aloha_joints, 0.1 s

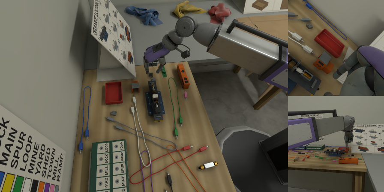R joints 34 98 171 21 -68 -36, 694 -352 88, 0 0 -100, 100 -1 0, 12, tips 15 25 122, 15 69 123, 6 35 85, -9 31 78, -18 32 69. Torso joints 495. Base. Camera 804 128 625, -8 -55 -83, -99 14 0
[0.602, 1.716, 0.171, 0.368, -1.178, -0.636, 0.13, 0.015, 0.025, 0.122, 0.015, 0.069, 0.123, 0.006, 0.035, 0.085, -0.009, 0.031, 0.078, -0.018, 0.032, 0.069, 0.495, 0.000, 0.000, 0.000]

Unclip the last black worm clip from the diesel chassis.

[0.528, 1.729, 0.145, 0.329, -1.168, -0.556, 0.12, 0.015, 0.025, 0.122, 0.015, 0.070, 0.123, 0.006, 0.036, 0.086, -0.009, 0.031, 0.078, -0.018, 0.033, 0.071, 0.495, 0.000, 0.000, 0.000]
